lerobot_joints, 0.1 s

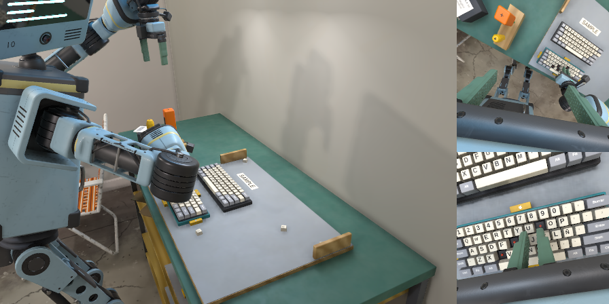R joints 77 68 -80 142 51 -88 93, 344 -281 924, 30 -9 -95, -31 -95 0, 14. L joints 135 -7 -73 57 -71 115 -107, 426 -70 1316, 0 0 -100, 0 -100 0, 110. Torso joints 478. Base. Camera -163 -1145 1516, 58 70 -43, 75 -66 -5
{"right_j1.pos": 76.6, "right_j2.pos": 67.6, "right_j3.pos": -80.4, "right_j4.pos": 142.0, "right_j5.pos": 50.7, "right_j6.pos": -88.2, "right_j7.pos": 92.7, "right_grip.pos": 12, "left_j1.pos": 135.4, "left_j2.pos": -7.0, "left_j3.pos": -73.0, "left_j4.pos": 57.0, "left_j5.pos": -71.1, "left_j6.pos": 115.2, "left_j7.pos": -107.2, "left_grip.pos": 100, "t1.pos": 478.0, "forward.pos": 0.0, "left.pos": 0.0, "turn_left.pos": 0.0}

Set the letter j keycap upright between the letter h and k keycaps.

{"right_j1.pos": 75.8, "right_j2.pos": 67.4, "right_j3.pos": -80.8, "right_j4.pos": 141.6, "right_j5.pos": 49.6, "right_j6.pos": -87.6, "right_j7.pos": 92.8, "right_grip.pos": 8, "left_j1.pos": 135.4, "left_j2.pos": -7.0, "left_j3.pos": -73.0, "left_j4.pos": 57.0, "left_j5.pos": -71.1, "left_j6.pos": 115.2, "left_j7.pos": -107.2, "left_grip.pos": 100, "t1.pos": 478.0, "forward.pos": 0.0, "left.pos": 0.0, "turn_left.pos": 0.0}
